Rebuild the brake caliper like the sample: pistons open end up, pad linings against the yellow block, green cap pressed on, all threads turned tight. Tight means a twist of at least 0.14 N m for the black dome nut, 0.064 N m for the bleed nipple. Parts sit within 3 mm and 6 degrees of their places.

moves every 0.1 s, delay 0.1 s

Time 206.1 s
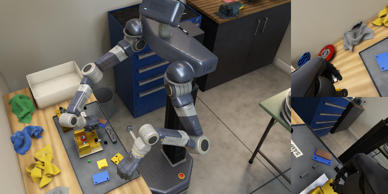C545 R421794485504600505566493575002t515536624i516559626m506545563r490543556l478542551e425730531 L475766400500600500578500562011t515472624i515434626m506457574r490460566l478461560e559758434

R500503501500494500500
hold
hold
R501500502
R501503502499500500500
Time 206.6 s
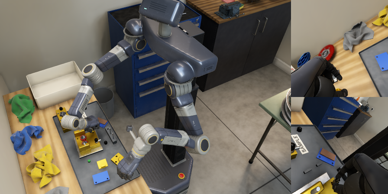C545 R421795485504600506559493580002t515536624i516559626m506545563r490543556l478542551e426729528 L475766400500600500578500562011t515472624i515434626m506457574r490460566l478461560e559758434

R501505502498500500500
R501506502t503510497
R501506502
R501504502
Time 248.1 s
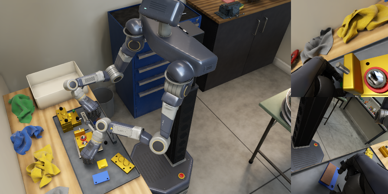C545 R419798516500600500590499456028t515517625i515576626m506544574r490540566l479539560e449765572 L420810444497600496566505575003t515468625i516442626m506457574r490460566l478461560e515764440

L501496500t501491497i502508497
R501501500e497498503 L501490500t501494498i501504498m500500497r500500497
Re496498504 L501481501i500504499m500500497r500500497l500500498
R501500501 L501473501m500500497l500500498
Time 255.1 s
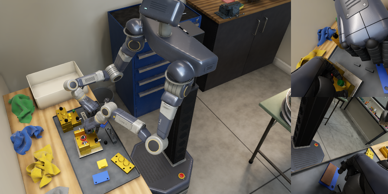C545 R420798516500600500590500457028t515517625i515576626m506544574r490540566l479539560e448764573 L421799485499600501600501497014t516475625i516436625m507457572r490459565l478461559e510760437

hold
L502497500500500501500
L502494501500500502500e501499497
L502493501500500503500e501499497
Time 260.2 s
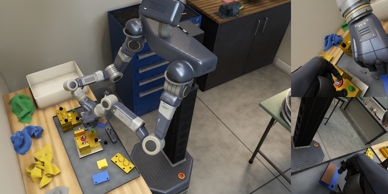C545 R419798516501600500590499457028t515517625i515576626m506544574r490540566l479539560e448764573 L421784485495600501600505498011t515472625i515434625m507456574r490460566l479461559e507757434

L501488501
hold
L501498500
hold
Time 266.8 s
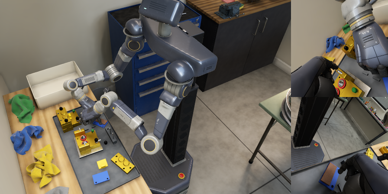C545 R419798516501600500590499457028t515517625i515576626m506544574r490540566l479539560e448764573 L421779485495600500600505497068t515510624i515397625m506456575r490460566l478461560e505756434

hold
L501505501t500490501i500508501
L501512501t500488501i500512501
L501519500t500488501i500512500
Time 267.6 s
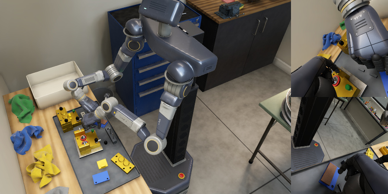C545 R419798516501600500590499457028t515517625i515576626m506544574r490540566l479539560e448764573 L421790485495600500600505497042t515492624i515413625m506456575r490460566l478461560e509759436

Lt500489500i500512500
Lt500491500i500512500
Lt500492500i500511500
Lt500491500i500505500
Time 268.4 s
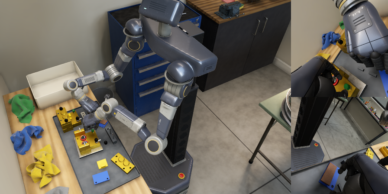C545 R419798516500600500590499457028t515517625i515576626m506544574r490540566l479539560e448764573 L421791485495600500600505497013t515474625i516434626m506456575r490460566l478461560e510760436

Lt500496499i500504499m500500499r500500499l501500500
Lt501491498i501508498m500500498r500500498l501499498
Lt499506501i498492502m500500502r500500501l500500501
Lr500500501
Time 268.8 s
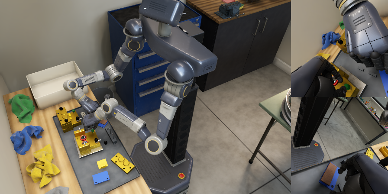C545 R419798516501600500590499457028t515517625i515576626m506544574r490540566l479539560e448764573 L421791485495600500600505497000t516465623i516443623m506456572r490460565l479461558e510760436

Lt499507502
hold
hold
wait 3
L502504500
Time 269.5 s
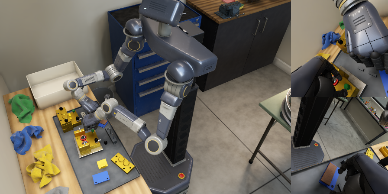C545 R419798516501600500590499457028t515517625i515576626m506544574r490540566l479539560e448764573 L421791485495600500600505497011t515472625i515436625m506456575r490460566l479461559e510760436

L502509500
L501511500
L501510500
L501506501
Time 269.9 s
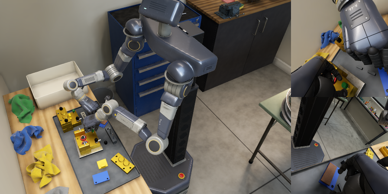C545 R419798516501600500590499457028t515517625i515576626m506544574r490540566l479539560e448764573 L421795485495600500600505497011t515472625i515435625m506456575r490460566l479461559e511761437

hold
hold
hold
Lt500494500i500504501
hold
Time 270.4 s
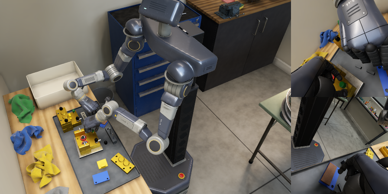C545 R419798516501600500590499457028t515517625i515576626m506544574r490540566l479539560e448764573 L421796485495600500600505497011t515472625i515435625m506456575r490460566l479461559e512762438

Lt500494500i500505500
Lt500495500i501508500
Lt500500499i501507500
Lt500498499i500503499
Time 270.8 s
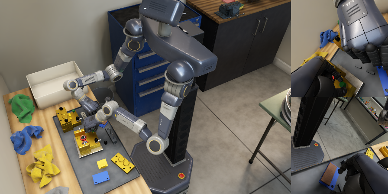C545 R419798516500600500590499457028t515517625i515576626m506544574r490540566l479539560e448764573 L421796485495600500600505497003t515467625i515441627m506456574r490460566l479461559e512762438

Lt501493498i501506497m500500499r500500499
Lt501488497i502509496m500500497r500500497l501500497
L502499500t501489497
L501497500m500500497r500500497
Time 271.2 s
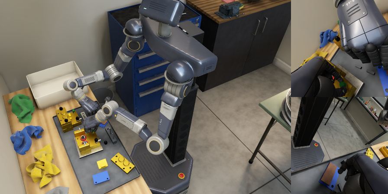C545 R419798516501600500590499457028t515517625i515576626m506544574r490540566l479539560e448764573 L421796485495600500600505497002t515466624i516442626m506456573r490460564l479461558e512762438

L501496500m500500497r500500497l501500498
L501496500m500500497l501500498
L501496500
L501496500m500500497r500500497l500500498
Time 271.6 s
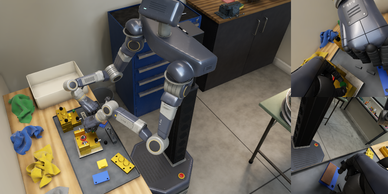C545 R419798516501600500590499457028t515517625i515576626m506544574r490540566l479539560e448764573 L421796485495600500600505497002t515466624i516442626m506456569r490460561l479461555e512762438

hold
hold
Lm500500497r500499498l500499498
Lt500495499i500505499m500500499r500500499l500500499
Lt500499500i500499500m500500501r500500501l500500501
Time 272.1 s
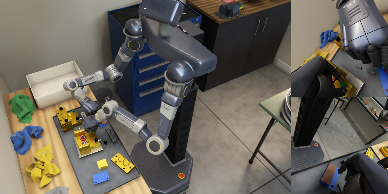C545 R419798516501600500590499457028t515517625i515576626m506544574r490540566l479539560e448764573 L421796485495600500600505497002t515466624i516442626m506456566r490460558l479460553e512762438

Lt500501500i500499500
Lt500502500i500497500r500500501
Lt500504500i500496500
Lt500505500i499494500m500500502r500500502l500500501
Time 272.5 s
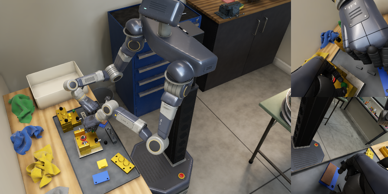C545 R420798516500600500590499457028t515517625i515576626m506544574r490540566l479539560e448764573 L421795485495600500600505497004t515467625i516440626m506456567r490460559l478460554e512761437

Ll500501503
Lt500502500m500499503l500501504
Lm500500502r500500502l501500504
Lm500500502r500500502l501500502
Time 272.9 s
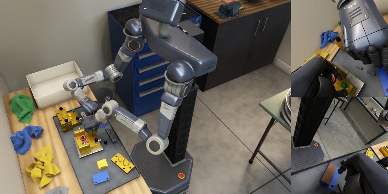C545 R419798516501600500590499457028t515517625i515576626m506544574r490540566l479539560e448764573 L421795485495600500600505497012t515472625i515435626m506456569r490460561l478461556e512761437

Lm500500502r500500502l501500502
Li500501499m500500502r500500502l500500501
R503501498 L501496500m500500502r500500502
R505503495 L501490500
R509506491e499499501 L502483498500502501500m500500502r500500502
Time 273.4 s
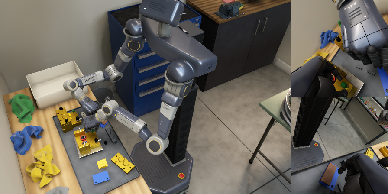C545 R420799516501600500590499457028t515517625i515576626m506544574r490540566l479539560e448765573 L421795485495600500600505497012t515472625i516435625m506456572r490460564l479461559e512761437

R512509486e498499501 L504478494500505500500
R511509486e500500498 L507480484499510500500e504488480
R510507489 L512487472500518499500
R507504493 L516498462500525498500
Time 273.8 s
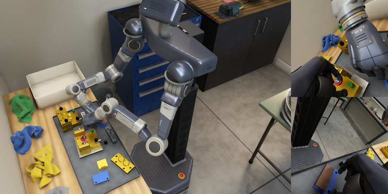C545 R424802511501600500590500457028t515517625i515576626m506544574r490540566l479539560e448765573 L422787482495600500599505489012t515472625i516435625m507456574r490460566l479461559e512758432

L519508455500530498500
L520513451500532498500
L519514451499533499500
L519515452499533499500
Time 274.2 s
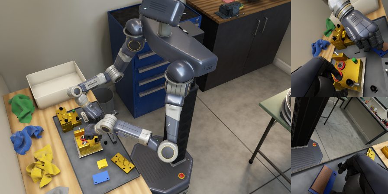C545 R425803509500600500590500457028t515517625i515576626m506544574r490540566l479539560e449765572 L430789462498600501586502448012t515472625i516435625m507456574r490460566l479461559e524750419

L519515455499532499500
L516514461500528500500
L513514469500522500500
L509515479499516500500
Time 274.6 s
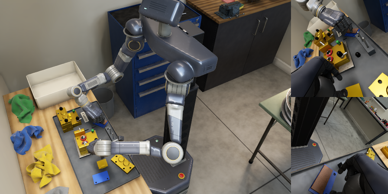C545 R425803509500600500590500457028t515517625i515576626m506544574r490540566l479539560e449765572 L438796442499600501553501415012t515472625i516435625m507456574r490460566l479461559e526745414

L505514489499509500500
L503510495499504499500
hold
L501500501
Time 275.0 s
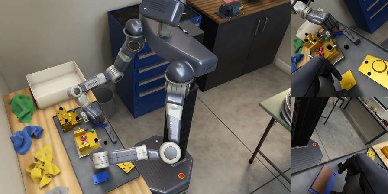C545 R425803509500600500590500457028t515517625i515576626m506544574r490540566l479539560e449765572 L440802435500600500539500408012t515472625i516435625m507456574r490460566l479461559e523744414

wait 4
L500500501
R500500501
hold
L501499501
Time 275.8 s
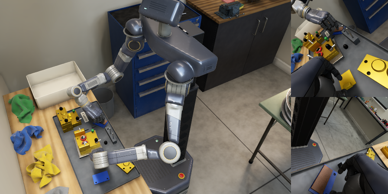C545 R425803509500600500590500457028t515517625i515576626m506544574r490540566l479539560e449765572 L440802435500600500539500408012t515472625i516435625m507456574r490460566l479461559e523744414

hold
Li499499500
Lt500504501i500494502m499501504
Lt500516502i500483502m499498520
Lt500530501i503470501m498477542
Lt501534497i506469498m500445545
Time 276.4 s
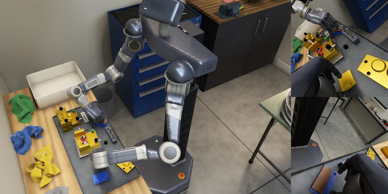C545 R425803509500600500590500457028t515517625i515576626m506544574r490540566l479539560e449765572 L440802436500600500539500408025t514481626i515424627m506457586r490460566l479461559e523744414

Lt501526496i506478497m501442530
Li506488497m502461509
Lm501482501
Lm500493500
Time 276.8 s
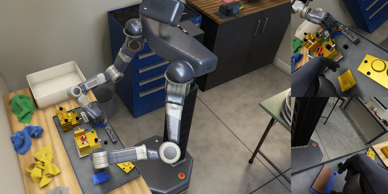C545 R425803509500600500590500457028t515517625i515576626m506544574r490540566l479539560e449765572 L440802436500600500539500408096t515511623i522396624m506399625r490460566l479461559e523744414

Lm500496500
R501500501
R502504500500501501500
R502509500
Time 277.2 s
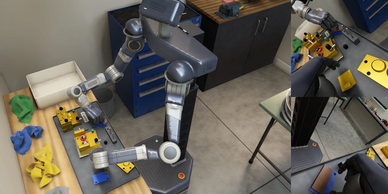C545 R425804509500600500590500457028t515517625i515576626m506544574r490540566l479539560e449765572 L440802436500600500539500408096t515512623i524395624m506394625r490460566l479461559e523744414

R502512500
R501512501
R500510501
R500507501
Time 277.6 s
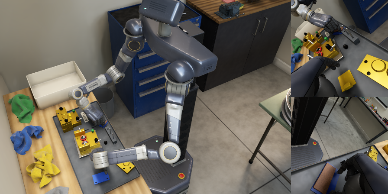C545 R425809509500600500590500456028t515517625i515576626m506544574r490540566l479539560e450766572 L440802436500600500539500408096t515512623i524395624m506394625r490460566l479461559e523744414

hold
hold
Rt499500500 L500500501t500492501i500513501m500509500
R500502501 L500501501t500488501i500516501m500512500
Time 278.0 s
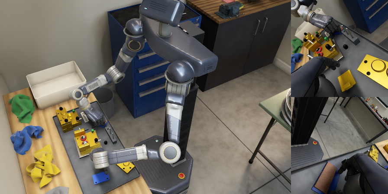C545 R425810509499600500590501456028t515517625i515576626m506544574r490540566l479539560e451766572 L441802436500600500539500408096t515512623i524395624m506394625r490460566l479461559e523744414

R496502504 Lt500486501i500515501m500512500
R490502507i499500500 Lt499487500i500513500m500512500
R485502510 Lt500487500i500513500m500512500
R483502512i500497499 Lt500487500i500512500m500512500
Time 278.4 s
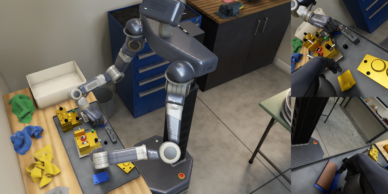C545 R423810510499600500590500456027t515520624i515579626m506544574r490540566l479539560e450765572 L441803436500600500539500408069t515496624i523415625m506409625r490460566l479461559e523744414

R482502513t500497500 Lt500487500i500512500m500512500
R482501512t500503500i501494500 Lt500489500i500511500m500512500
R484500511t501513498i502487499m500500497r500501498l500500498 Lt500490500i500505500m500512500
R487499509t502522496i503478497r500500497 Lt500491500i500505500m500510500
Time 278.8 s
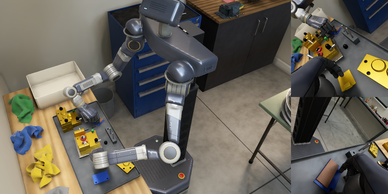C545 R415810515500600500590500456029t515519624i514580625m506544574r490540566l479539560e446763573 L440803436500600500539500408039t515481624i524430625m506425625r490460566l479461559e523744414

R492495506t502524494i503473495m500500497l501500497 Lt500494499i500505499m500503499r500499499
R498491503i503474495m500500497r500500497l501501497 Lt500499500i500502500m500503500r500499500
R501492501t502521495i502478496m500500497r500500497 Lt500496499i500502499m500503499
Rt500487502i499510502m500499503r500500502l500500502 Lt501485496i499506498m500509497r500500498l500499498
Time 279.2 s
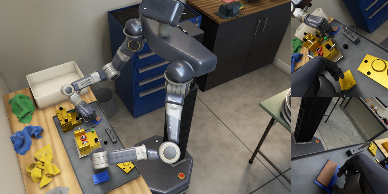C545 R412808517500600500590500456000t516536621i517560622m506544570r490540562l479539556e444762574 L440803436500600500539500408027t515475624i524434625m506431625r490460566l479461559e523744414

Rm500499504r500499503l500500504 Lt500497500i500501500m500501500r499500500l501500500
Lt501490498i499505500m500504499r500500498l500500499
Rm500501502r500500502 Lt499508502i501495501m500496502r500500501l500500501
Li501496501r500500501l500500501
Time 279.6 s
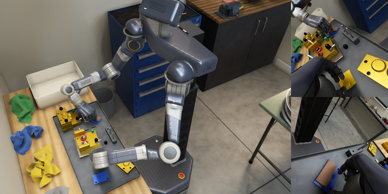C545 R412807517500600500590500456026t515518624i515575626m506543573r490539565l479539560e444762574 L440802436500600500539500408014t516466623i523437625m506436624r490460565l479461559e523744414

Rr500501501 Li501495501
Lt500504501
R501497501500501500500
R501493501500502500500
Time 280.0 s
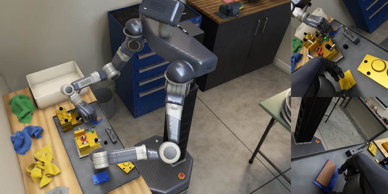C545 R412807517500600500590500456028t515517625i515576626m506544574r490540566l479539560e444762574 L440802436500600500539500408025t515473624i524433625m506433625r490460566l479461560e523744414

R501492501499504500500
R501494501499506500500
R501496501500505500500
hold
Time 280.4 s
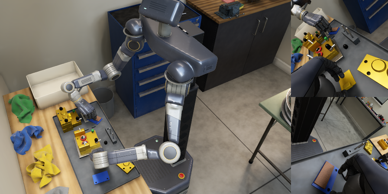C545 R412804517500600499587500450028t515517625i515576626m506544574r490540566l479539560e445763574 L440802436500600500539500408026t515474624i524433625m506433625r490460566l479461560e523744414

R501500501
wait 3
Ri500501500
Rt500495501i500507501
Rt500485501i500517501
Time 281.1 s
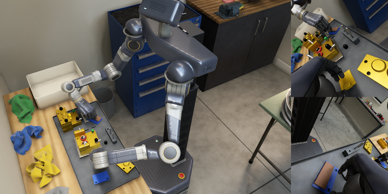C545 R413804517500600499586500449028t515517625i515576626m506544574r490540566l479539560e446763575 L440802436500600500539500408026t515474624i524433625m506433625r490460566l479461560e523744414

Rt500477500i500525499
Rt500476498i500522497
Rt500484497
hold
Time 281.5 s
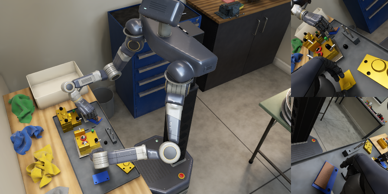C545 R413804517500600499586500449062t515496625i515600625m506544574r490540566l479539560e446763575 L440803436500600500539500408026t515474624i524433625m506433625r490460566l479461560e523744414

hold
hold
hold
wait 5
R502499501499506500500t500513502i500492502
